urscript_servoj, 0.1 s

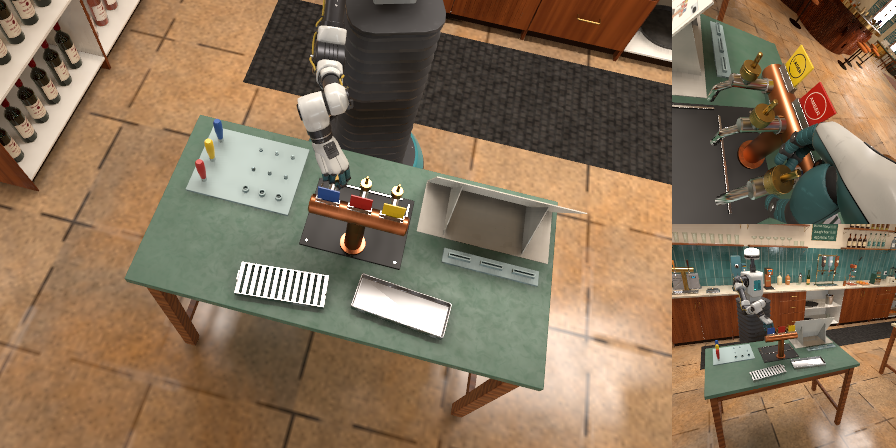R joints 43 10 80 26 -90 -26, 619 -252 227, 0 -1 -100, 88 48 -1, 34, tips 15 22 124, 24 71 125, 6 71 125, -10 40 65, -21 38 58. Torso joints 437. Base. Camera 1432 -407 1552, -45 10 -89, 10 99 6
servoj([0.7513, 0.1667, 1.3896, 0.4453, -1.5679, -0.4527])
rq_move(165)
set_thumb([0.015, 0.022, 0.124])
set_index([0.024, 0.071, 0.125])
set_middle([0.006, 0.071, 0.125])
set_ring([-0.010, 0.040, 0.065])
set_little([-0.021, 0.038, 0.058])
set_torso([0.437])
set_base([0.000, 0.000, 0.0000])

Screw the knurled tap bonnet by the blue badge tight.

servoj([0.8828, 0.2226, 1.1677, 0.7034, -1.6741, -0.8791])
set_middle([0.006, 0.070, 0.125])
set_little([-0.021, 0.038, 0.059])
set_base([0.000, 0.000, 0.0002])
